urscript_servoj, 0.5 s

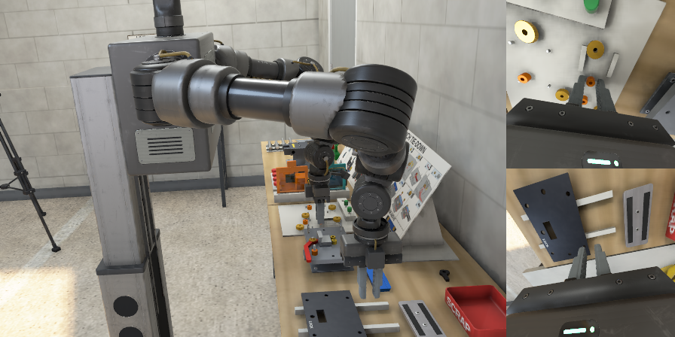R joints 91 37 -125 113 -58 -11 -108, 440 -278 95, 0 0 -100, 100 1 0, 16. L joints 79 31 -123 107 -55 -20 -17, 415 240 19, 0 0 -100, 0 -100 0, 22. Torso joints 858. Base. Camera 232 -1069 637, -1 95 -32, 100 -1 -6
servoj([1.5955, 0.6471, -2.1773, 1.9675, -1.0072, -0.1977, -1.8905]) # right
rq_move(217) # right
servoj([1.3800, 0.5480, -2.1467, 1.8758, -0.9550, -0.3496, -0.3039]) # left
rq_move(205) # left
set_torso([0.858])
set_base([0.000, 0.000, 0.0000])

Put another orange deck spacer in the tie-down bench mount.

servoj([1.3738, 0.5435, -2.1460, 1.8620, -0.9549, -0.3407, -0.3103]) # left
rq_move(255) # left
set_base([0.000, 0.000, 0.0001])
